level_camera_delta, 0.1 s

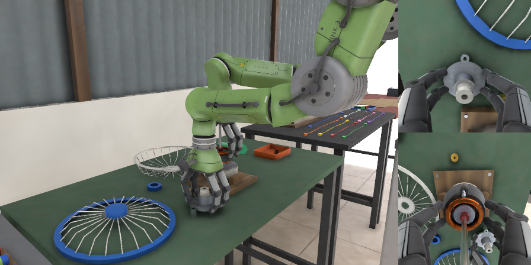R 63 279 913, 1 100 -1, 75 -1 -66, 77, tips 19 -47 147, 18 46 147, -18 45 147, -18 -46 147. L 9 362 734, 0 100 0, -75 0 66, 60, tips 19 38 146, 18 -38 146, -18 -37 146, -18 37 146. Base. Camera 1143, 0 23 97, 100 1 0

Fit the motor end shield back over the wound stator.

R500500500500500500508t499497500i500506500m500506500r500496500 L500500500500500500486t499477494i500534490m500534490r500466490 B500500500
